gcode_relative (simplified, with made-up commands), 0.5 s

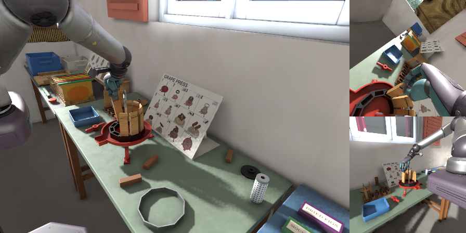R 472 84 226, 17 9 -98, -4 100 8, 2, tips 15 38 124, 24 55 125, 6 55 125, -10 42 56, -22 41 51. Base. Camera 160 -728 569, 56 69 -46, 79 -61 5

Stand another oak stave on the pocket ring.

G91 G1 X-0.3 Y0.4 Z-4.2 A0.0 B0.0 C0.0 S0.0
